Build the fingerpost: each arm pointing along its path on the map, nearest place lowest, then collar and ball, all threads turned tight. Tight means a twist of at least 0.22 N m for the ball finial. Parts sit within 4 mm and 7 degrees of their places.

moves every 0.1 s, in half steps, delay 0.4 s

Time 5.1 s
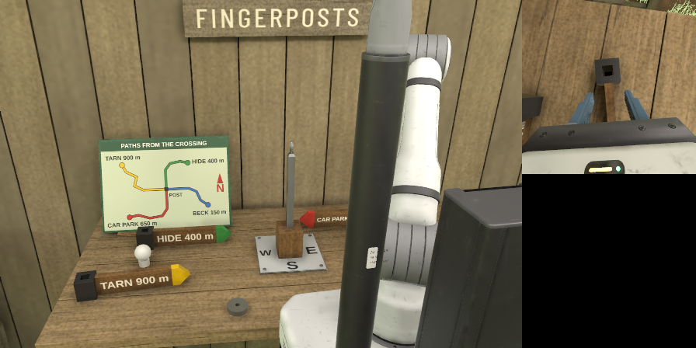C523 R619664526541590516536500407052e583530474

R500562500
R500552500
R498538499
R498526499
R500512500
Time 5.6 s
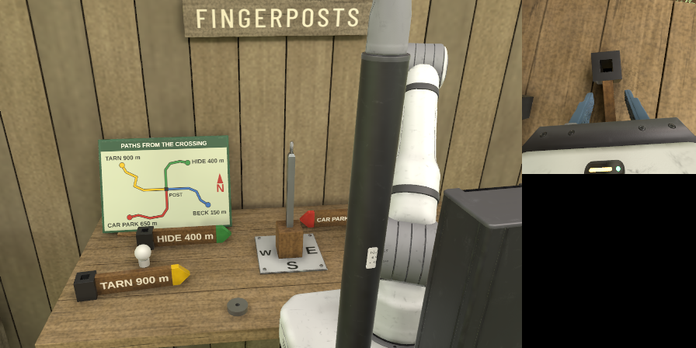C523 R619672526541590516536500407052e585536480

hold
hold
R500500500500500500467
hold
hold
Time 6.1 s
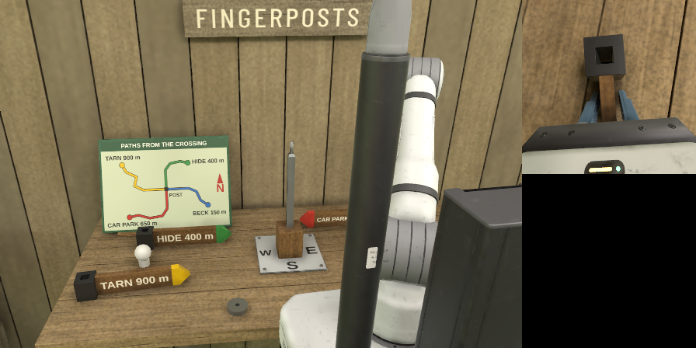C523 R619683526541590516537500407032e586543485

hold
hold
hold
hold
hold
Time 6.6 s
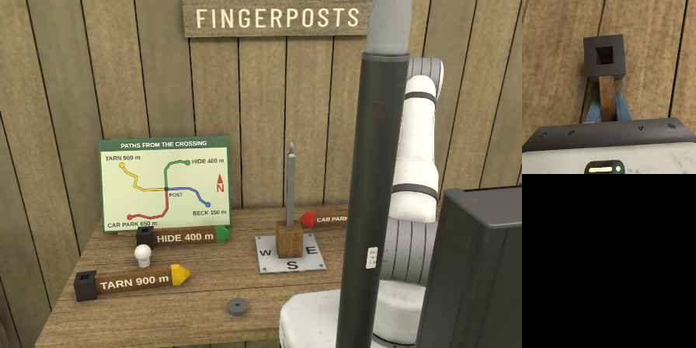C523 R619683526541590516537500407018e586543485

R498490499499504502500
R494478498499508502500
R486462495500520500500
R477450491501532498500
R465438488501546498500
R457434485500556500500
R448432484500564500500
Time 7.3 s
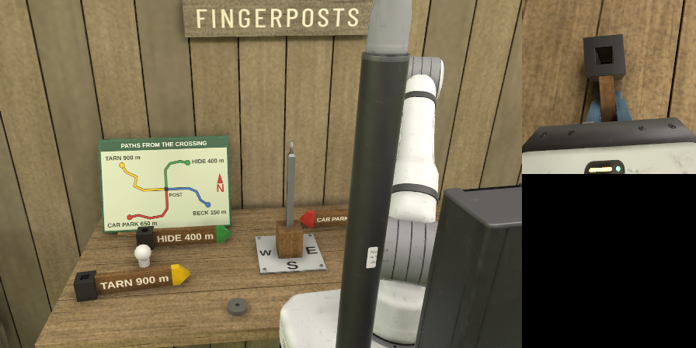C523 R618681526541590515534500406018e586542485

R445430484500568500500
R444428483500570500500
R444426483500570500500
R442428482500570500500
R441428483500570500500
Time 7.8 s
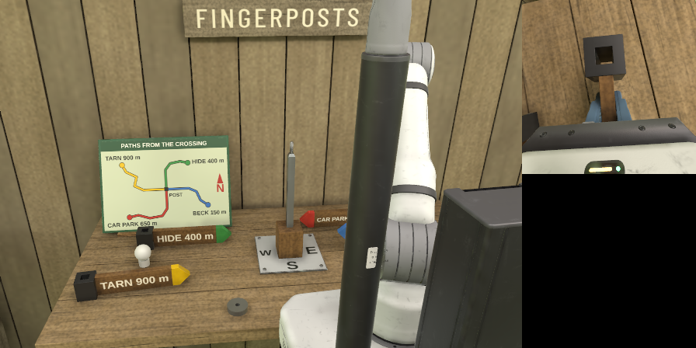C523 R610669523544590499498500400018e576533479

R441426483500570500500
R443426485500570500500
R441428486498570499500
R440428488498570499500
R440428488500570500500
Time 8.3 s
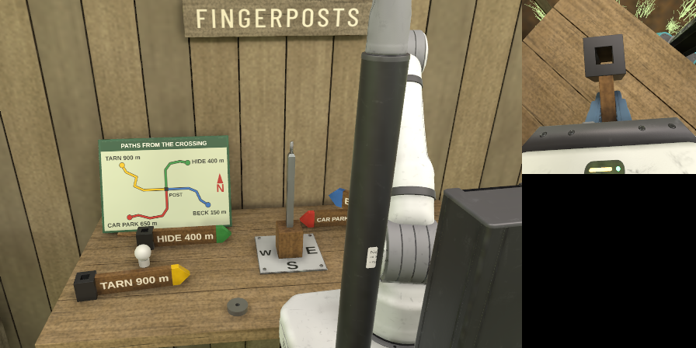C523 R594650518533590472434500425018e570527473

R440426488500572500500
R440426488500572500500
R439426489500570500500
R441426491501570498500
R441426491501572498500
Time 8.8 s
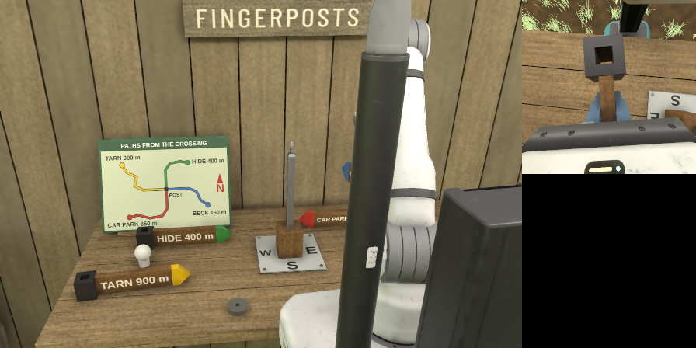C523 R578632514510590458402500478018e568521466

R440428492500572500500
R441428493498570499500
R443426495498570499500
R443426495500570500500
R446428494500570500500
